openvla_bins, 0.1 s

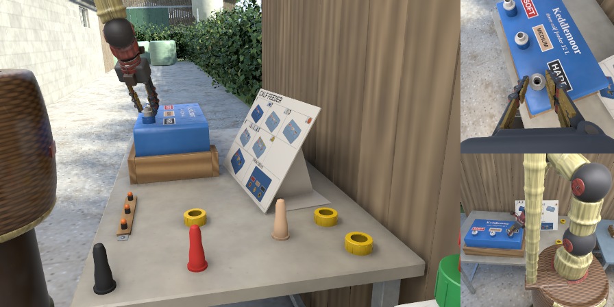R -275 -155 1235, 10 63 77, 99 2 -15, 40. Camera 1197, -4 -95 -29

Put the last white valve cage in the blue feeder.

128 129 129 128 128 127 65
